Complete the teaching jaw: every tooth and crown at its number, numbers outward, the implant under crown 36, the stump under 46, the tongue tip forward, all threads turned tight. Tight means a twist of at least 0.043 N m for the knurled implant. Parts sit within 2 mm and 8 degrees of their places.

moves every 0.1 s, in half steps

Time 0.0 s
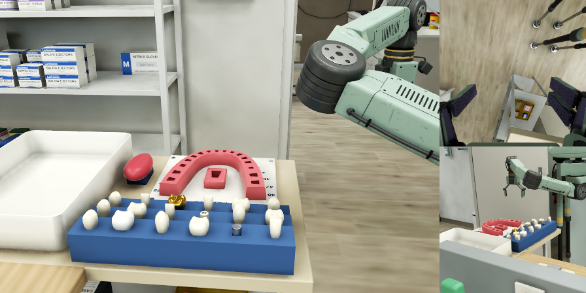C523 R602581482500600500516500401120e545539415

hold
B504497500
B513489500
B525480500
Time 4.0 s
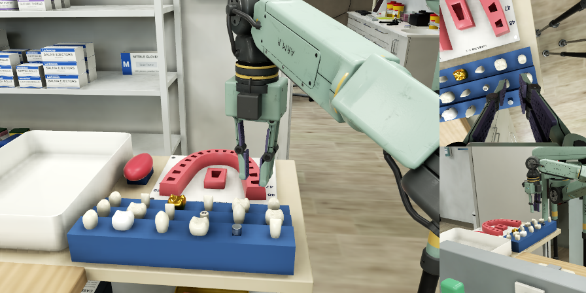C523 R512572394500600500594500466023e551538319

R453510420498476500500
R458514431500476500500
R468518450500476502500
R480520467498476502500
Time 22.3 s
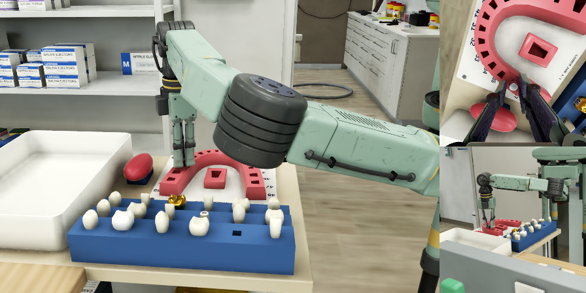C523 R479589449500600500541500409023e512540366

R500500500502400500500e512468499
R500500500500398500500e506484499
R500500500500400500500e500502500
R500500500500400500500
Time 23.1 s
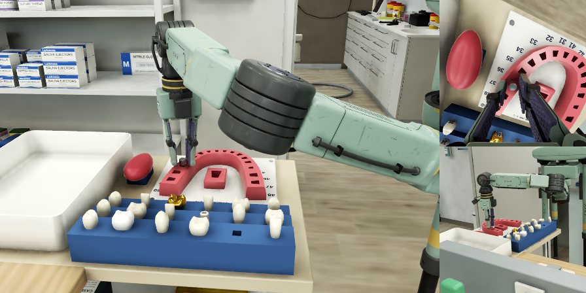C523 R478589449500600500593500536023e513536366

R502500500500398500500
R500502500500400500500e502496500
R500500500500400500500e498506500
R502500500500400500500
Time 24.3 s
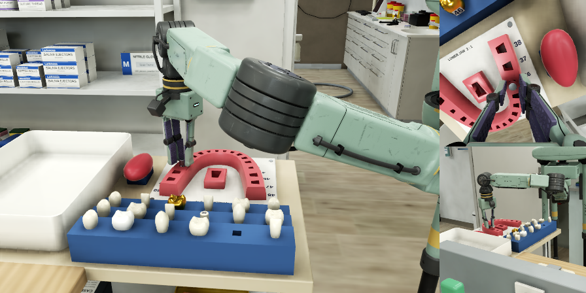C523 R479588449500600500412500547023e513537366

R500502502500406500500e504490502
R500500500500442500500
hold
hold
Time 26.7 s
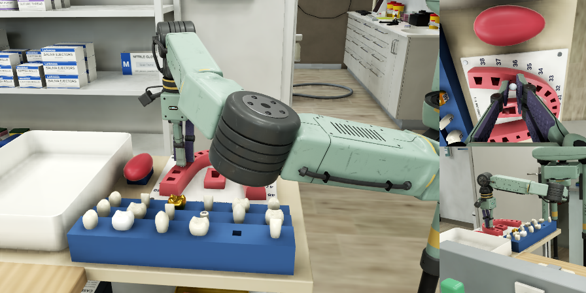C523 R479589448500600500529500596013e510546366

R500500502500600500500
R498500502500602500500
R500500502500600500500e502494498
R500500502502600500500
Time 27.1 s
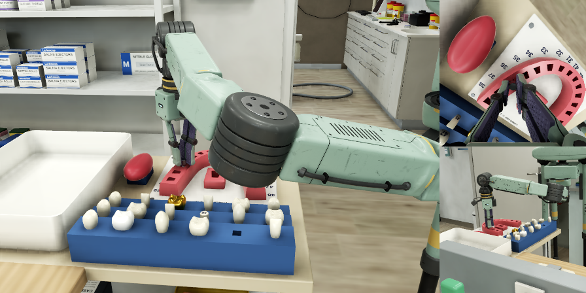C523 R479589448500600499587500550013e510546366

R500500502502600500500
R500500502500598500500e498506502
R500500502500602500500e504486500
R500500502500602500500
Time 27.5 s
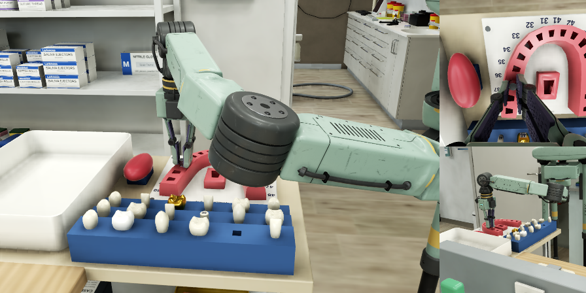C523 R479589449500600500597500475013e510546366

R500500502500598500500
R500500502500598498500e500498500
R500500502500602500500e504486498
R500500502500600500500
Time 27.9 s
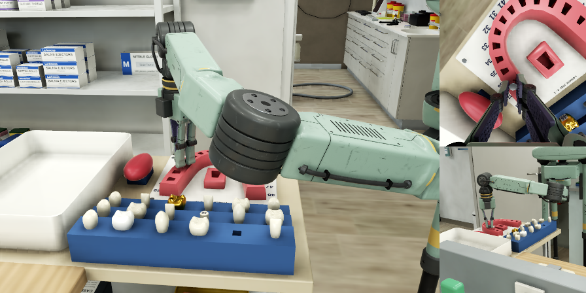C523 R479589449500600500553500415013e510546366

R500500502500600500500
R500500502500600500500e502494498
R500500502500602500500
R500500502500602500500e498506502
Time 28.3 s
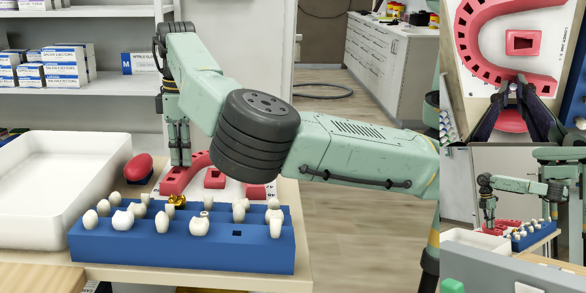C523 R479589449500600500481500402012e510546366

R500500500500602500500
R500500500500600500500
R500500500500592500500
R500500502500558500500
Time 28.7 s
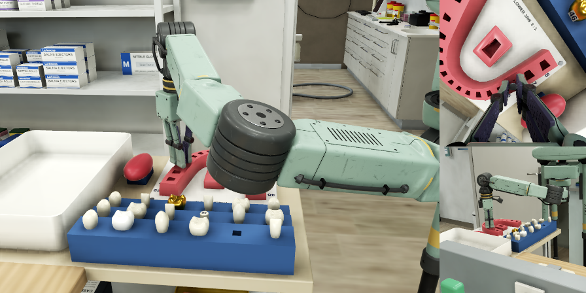C523 R479589449500600500419500441012e509550366

R500500502500518500500
hold
hold
R500500500500500500510
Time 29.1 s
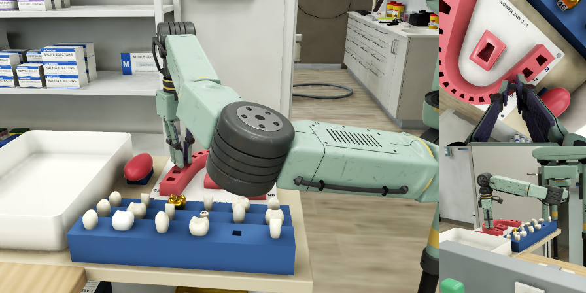C523 R479589449500600500415500448012e508550367

hold
hold
hold
R500500500500478500500
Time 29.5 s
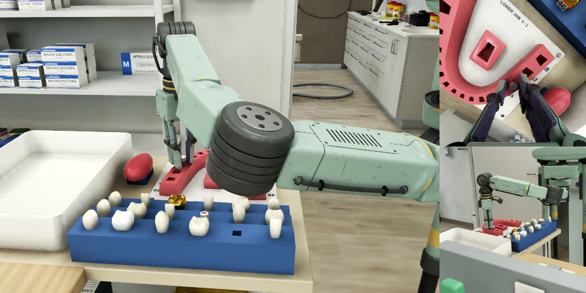C523 R479589449500600500415500447023e508550367

R500500500500436500500
R500500500500408500500
R500500500500402500500
R498500500500400500500
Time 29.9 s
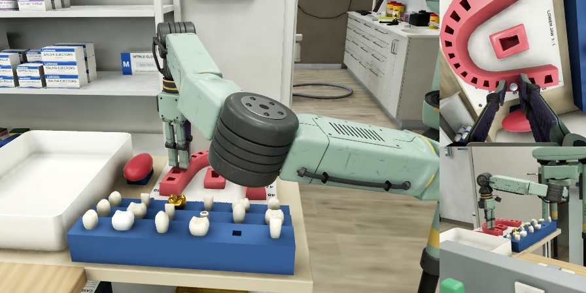C523 R479589449500600500459500409023e509547366

R498498500500402500500
R500500500500402500500
R500500500502400500500
R500500498502400500500
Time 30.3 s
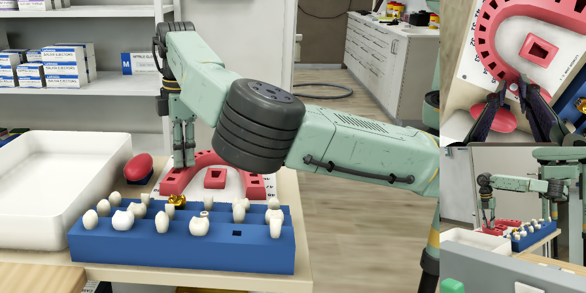C523 R479589449500600500532500405023e511542366

R500500498500400500500
R500500500500400500500
R500500500500400500500
R500498500500400500500e504490500
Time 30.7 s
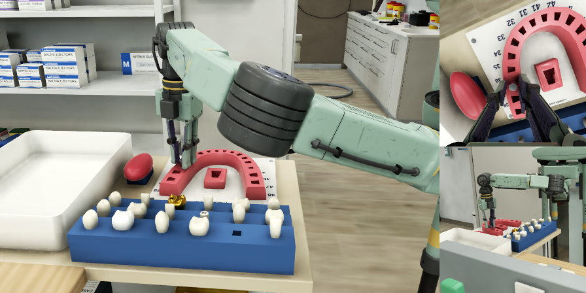C523 R479589449500600500589500454023e513537366

R500500500500400500500e500500500
R500500500500398500500
R500500500500400500500e498504502
R500498500500400500500
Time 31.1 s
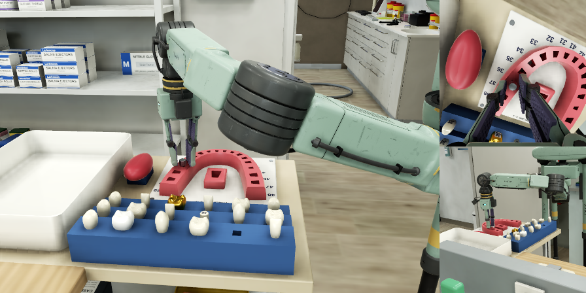C523 R479589449500600500593500537023e513537366

R500502500500402500500e504492498
R500500498500402500500e498504498
R502500498500400500500
R500500500500402500500e502498500
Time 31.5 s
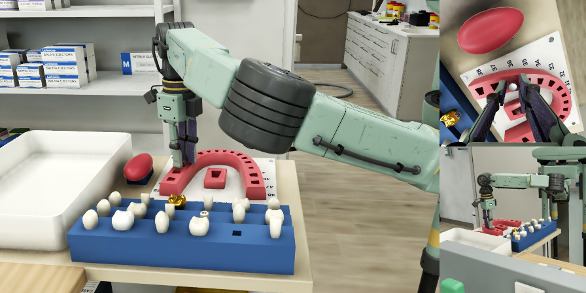C523 R479589449500600500550500586023e513536366

R500498500500402500500e498508500
R500500500500400500500
R500500500500398500500e498502500
R502500500500400500500e496508500
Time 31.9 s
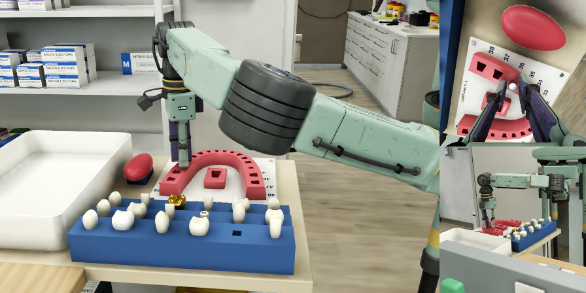C523 R479589449500600500469500595023e513537366

R500502502500402500500
R500500500500398500500e498504502
R502498500500400500500
R500502500500402500500
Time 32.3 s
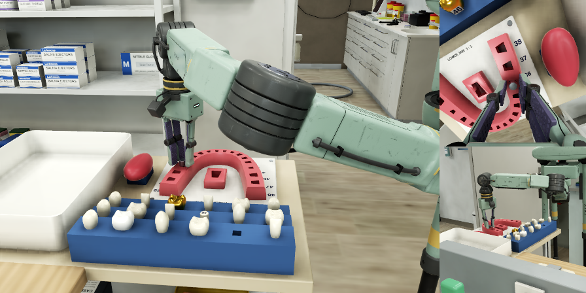C523 R479589449500600500412500547023e513537365

R500500500500400500500e510476503
R500500502500422500500
R498500500500464500500
hold
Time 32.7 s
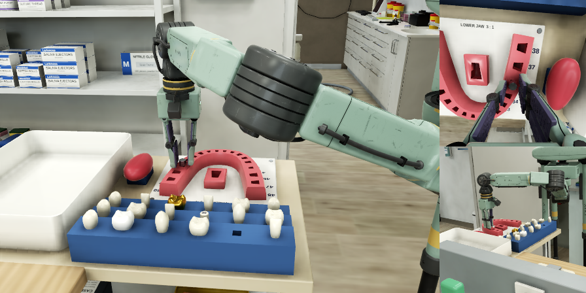C523 R479589449500600500400500505023e515533366

hold
R502500500500500500484
hold
R500500500
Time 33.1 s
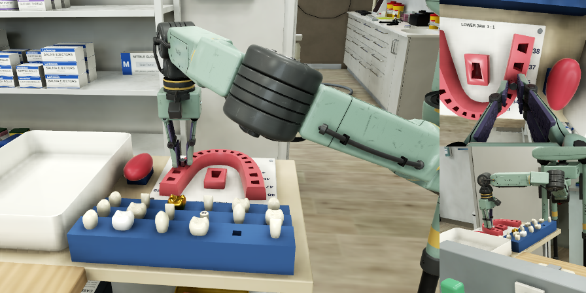C523 R479589449500600500400500504014e515532366

hold
hold
hold
hold
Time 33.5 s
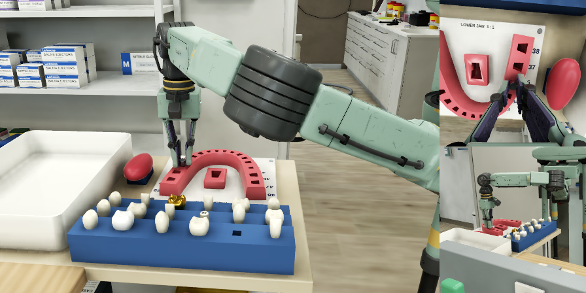C523 R479589449500600500400500504013e515532366

hold
R500500500500524500500
R500500500500564500500
R500500500500594500500
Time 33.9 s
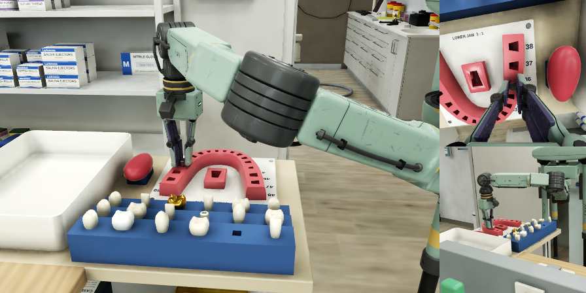C523 R479589449500600500403500526013e514534366

R500500500500604500500
R500500500500602500500
R500500500500600500500
R498500500500602500500e488532501
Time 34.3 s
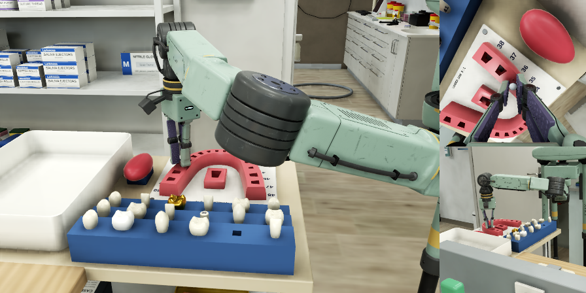C523 R479589449500600500450500587013e512540365

R498500500500602500500
R498500500500602500500
R498500500500602500500
R498500502500602500500
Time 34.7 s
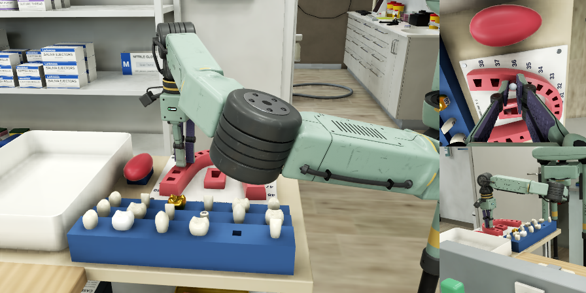C523 R479589448500600500535500594013e510546366

R498500502500602500500e502494500
R498500502500604500500
R498500502500602500500
R498500502502600500500e498506500
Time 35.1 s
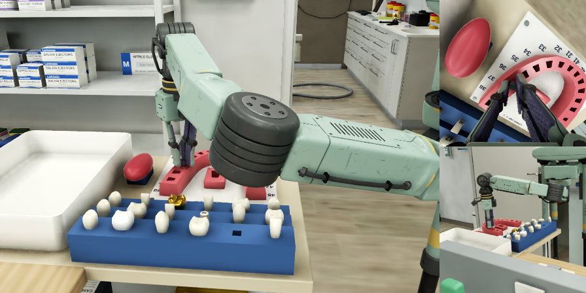C523 R479589448500600500591500542013e509547366

R498500502502600500500e504488496
R500500502500602500500
R500500502500602500500
R500500502502600500500e500498500
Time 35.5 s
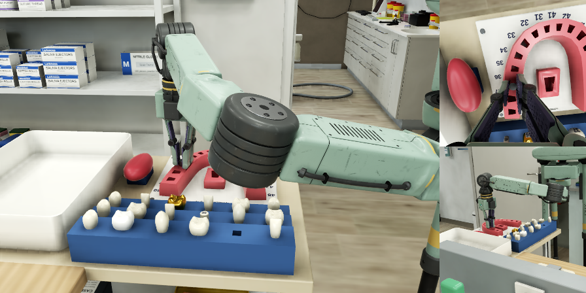C523 R479589448500600500597500475013e509547366

R500500502502602500500e502492500
R500500502500602500500
R500500502500606500500e500502500
R502500502500602500500e504488498
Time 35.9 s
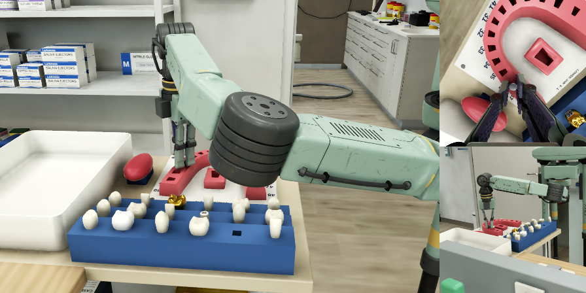C523 R479589449500600500543500410013e509547366

R500500502500604500500
R500500502500580500500
R500500502500540500500
hold
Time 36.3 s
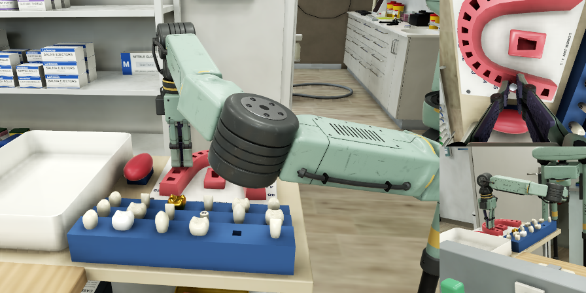C523 R479589449500600500499500400012e509547366

hold
R500500502502516500500
R500500502500528500500
R500500502500520500500
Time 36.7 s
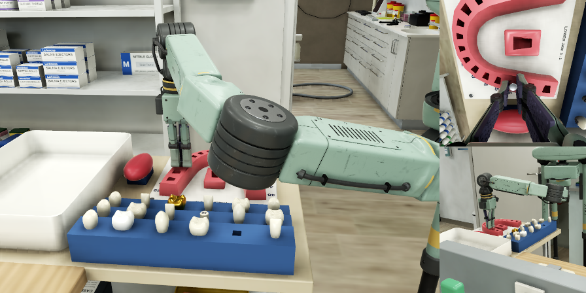C523 R479589449500600499487500401013e509548366

hold
hold
R500500502502502500510
hold
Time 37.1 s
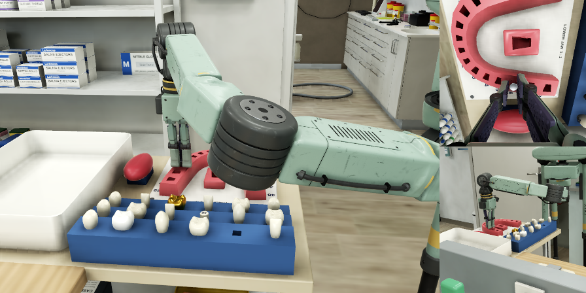C523 R479589449500600500485500401017e509548366

R500500500500500500500
hold
hold
hold
R500488498500488500500
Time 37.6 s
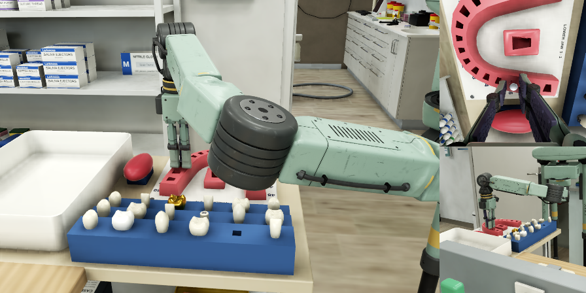C523 R479589449500600500485500401023e509548366

R500478498500476500500
R500474496500468500500
R501476492500464500500
R504478486500464500500
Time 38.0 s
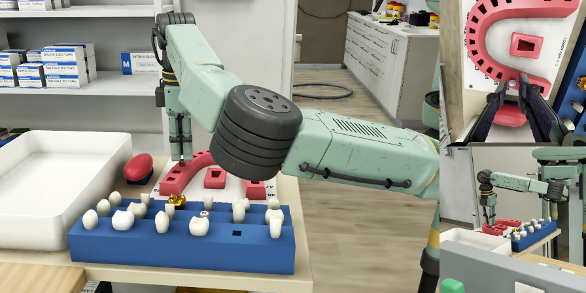C523 R479584448500600500508500400023e510544366

R504480482500464500500
R504484482500464500500
R504486480500462500500
R507488479500464500500
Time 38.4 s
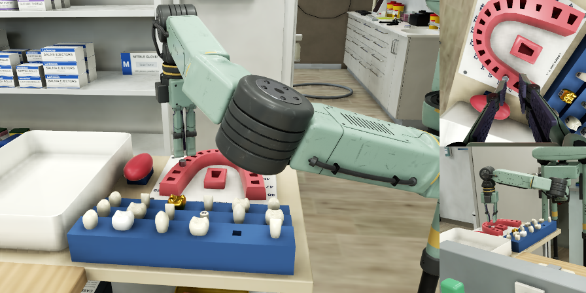C523 R480580444500600500535500406023e513541362

R507490477500464500500
R505492476500464500500
R505492476500464498500
R507494475500464498500
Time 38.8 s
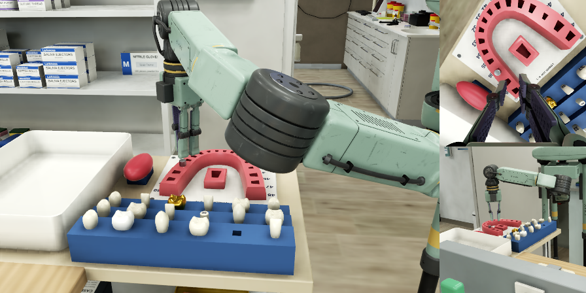C523 R481578439500600500560500420023e516538358

R507496475500464500500
R507496477500464500500
R507496475500464500500
R507496475498466500500
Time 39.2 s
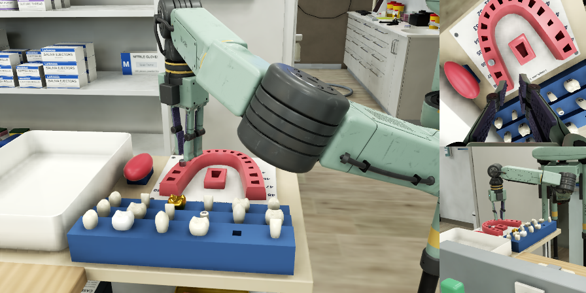C523 R483578433500600500580501440023e519536353

R505498474500464500500
R505500476500464498500
R507498475500464498500
R507498475500464500500
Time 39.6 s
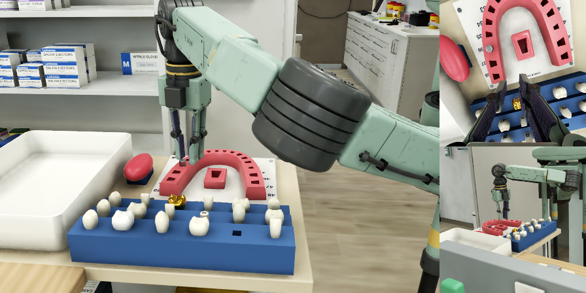C523 R484577429500600500592500460023e523533348

R507498475500464500500
R507500475500464500500
R505502474500464500500e514500482
R505500474500464500500e506514481
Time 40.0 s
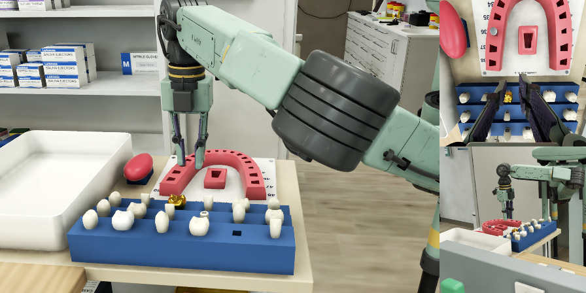C523 R485577422500600500600500491023e527532343

R507500475500464500500e508510481
R507502475500464500500
R507502477500464500500
R505502474498464498500
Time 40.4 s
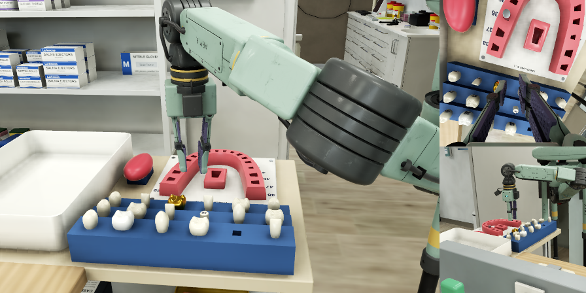C523 R487577417499600500598500519023e531532339

R505502474500466498500
R507502475500464500500e514506482
R507502475500464500500e508518481
R507502477500464500500e510512481
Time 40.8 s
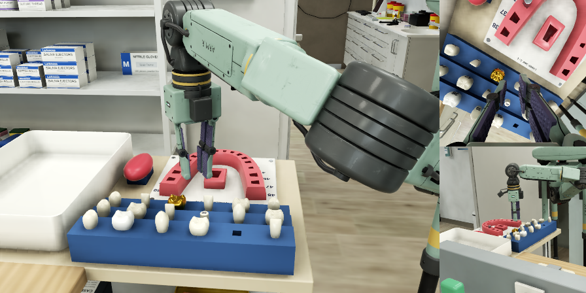C523 R488578411500600500590500544023e534533335

R505504474500464500500
R507504475500464500500
R507504475498464500500
R507504477498464500500
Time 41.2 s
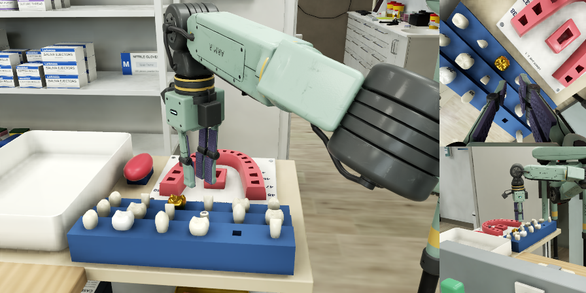C523 R490579405500600500574500567023e538531331

R507504477500464500500e514508484
R505506474500464500500e509526479
R505508474500462498500e512518479
R507508477500464498500
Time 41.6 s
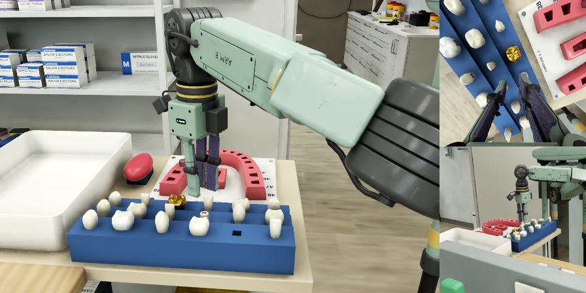C523 R491580400500600500552500585023e541534327

R507508477500464500500
R507510477500464500500
R505514478500464500500
R504518484500464500500e510512487
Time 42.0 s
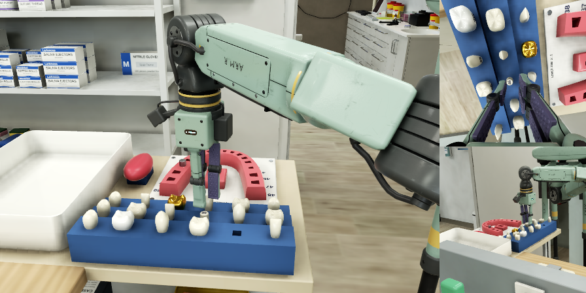C523 R492582396500600500531500595023e547533324

R503520488500466500500e497528488
R501512494500480500500e495522493
R500504498
hold
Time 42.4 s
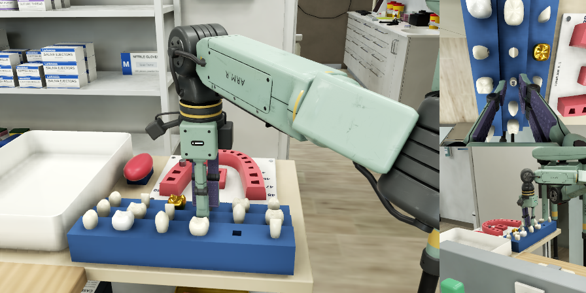C523 R493585394500600500511500599023e546537322

R500500500500500500500
R500502500
R500512502
R498520502
R498518502
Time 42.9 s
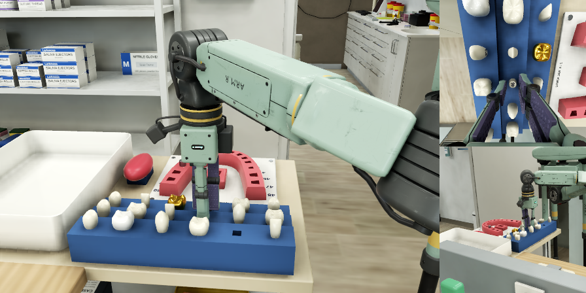C523 R492587394500600500511500599023e546537322

R500510500
R500504500
R500502500
hold
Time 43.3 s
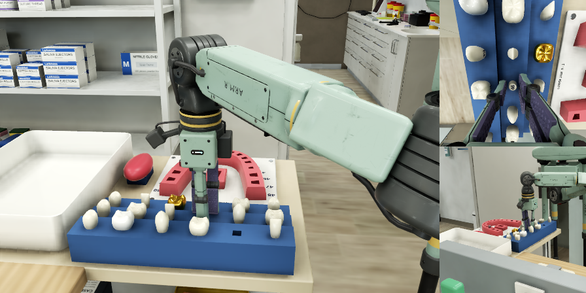C523 R492589394500600500511500599023e546538322

R500500500500500500485
hold
hold
hold
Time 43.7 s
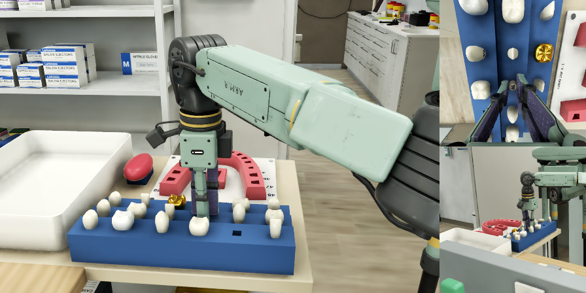C523 R492589394500600500511500599013e546538322

hold
hold
R500500500500500500495
hold
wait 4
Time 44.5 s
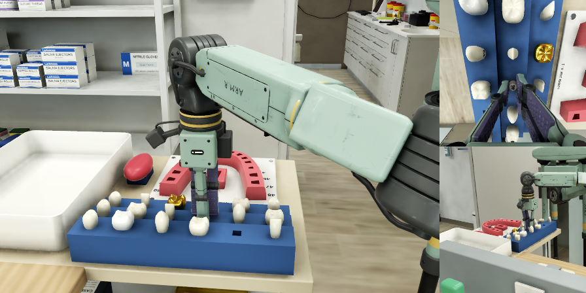C523 R492589394500600500511500599012e546538322

R500478500
R500454500500502500500
R502438504500510500500
R505436511500522500500
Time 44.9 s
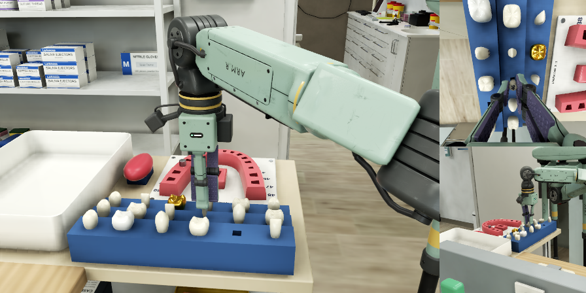C523 R492580394500600501514499599012e546535323

R511446523498530500500
R519458541498536500500
R522474551500538500500
R524488555500536500500
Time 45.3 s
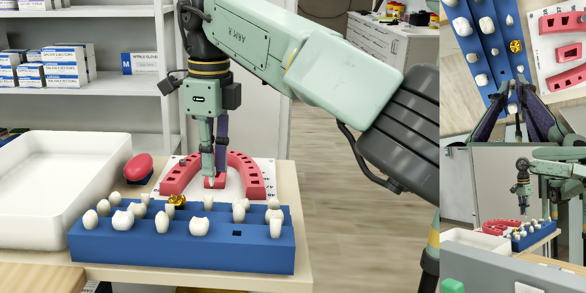C523 R496571402500600500539500592012e542532328

R526496557500536500500
R527502558500536498500
R527504558502538498500
R526506557502538500500
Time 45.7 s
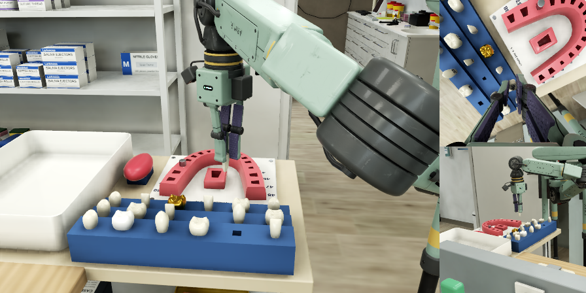C523 R501570413500600500560500580012e535532334

R526508555500536500500
R526510557500536500500
R526512557500536500500
R526512557502538500500
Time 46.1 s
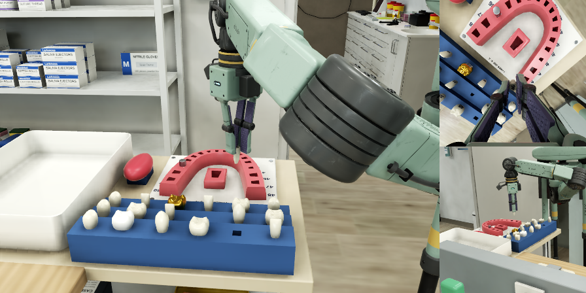C523 R508573427500600499582501557012e528532342

R526514557502538500500
R526518553500536498500
R524524553500538498500
R520528549500536500500
